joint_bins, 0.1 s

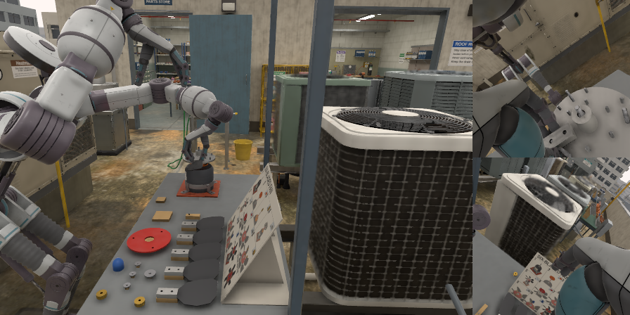R joints 130 53 -46 112 81 -115 50, 619 -273 564, 0 0 -100, 100 0 0, 119, tips 21 -14 152, 30 130 154, 6 130 155. L joints 131 22 -105 77 128 -108 -133, 717 73 190, 0 0 -100, 99 -14 0, 23, tips 21 -37 152, 33 -81 155, 9 -81 154. Torso joints 378. Base. Camera 752 -1294 637, 10 94 -31, 99 -10 2

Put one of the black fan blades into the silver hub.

128 128 128 128 128 128 128 255 128 128 128 128 128 128 128 128 128 129 128 129 128 129 127 129 53 128 128 128 128 128 128 128 128 128 128 128 128 128
